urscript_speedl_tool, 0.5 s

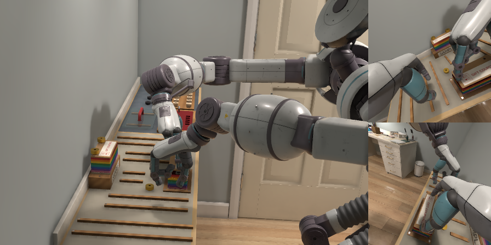R 12 594 1307, 28 96 -2, -5 -1 -100, 65, tips 21 2 153, 21 120 155, 9 56 78. L -15 603 1156, 0 99 14, 100 0 -4, 22, tips 22 -29 153, 23 -87 155, 9 -54 93. Base. Camera 681, 2 35 94, 100 -4 0

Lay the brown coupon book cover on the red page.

speedl(in_tool([-0.003, 0.000, 0.009, 0.00, 0.00, 0.00]), a=5) # right
rq_move(148) # right
set_thumb([0.000, 0.000, 0.000]) # right
set_index([0.000, 0.000, 0.000]) # right
set_middle([0.000, 0.000, 0.000]) # right
speedl(in_tool([0.000, 0.000, 0.000, 0.00, 0.00, 0.00]), a=5) # left
rq_move(209) # left
set_thumb([0.000, 0.000, 0.000]) # left
set_index([0.000, 0.000, 0.000]) # left
set_middle([0.000, 0.000, 0.000]) # left
set_base([0.000, 0.000, 0.000])
